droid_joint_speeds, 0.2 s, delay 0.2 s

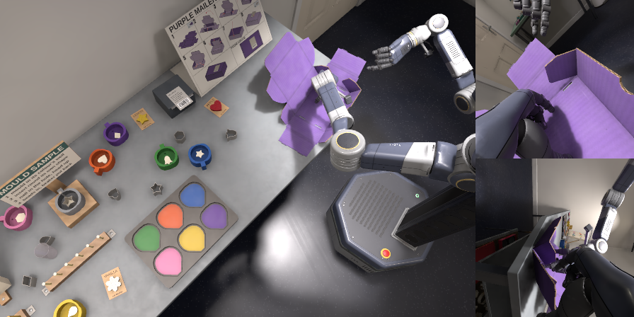R joints 75 15 -49 100 75 -91 -129, 461 -223 91, 76 23 -61, -22 97 10, 51, tips 15 2 124, 15 93 126, 6 44 74, -10 40 66, -22 39 60. L joints 16 73 -100 59 108 -44 -62, 552 -29 17, 14 0 -99, 0 100 0, 50, tips 15 -2 124, 15 -91 125, 6 -43 75, -10 -41 66, -21 -39 60. Torso joints 571. Base. Camera 360 817 1183, 23 -33 -92, -81 -59 1

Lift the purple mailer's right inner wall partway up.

[-0.54, 0.64, -0.18, 0.10, 0.04, 0.12, 1.10, 0.47, 0.000, 0.000, 0.000, 0.000, 0.000, 0.000, 0.000, 0.000, 0.000, 0.000, 0.000, 0.000, 0.000, 0.000, 0.000, 0.07, 0.06, -0.02, 0.12, -0.03, 0.00, 0.08, 0.52, 0.000, 0.000, 0.000, 0.000, 0.000, 0.000, 0.000, 0.000, 0.000, 0.000, 0.000, 0.000, 0.000, 0.000, 0.000, 0.003, 0.000, 0.000, 0.00]
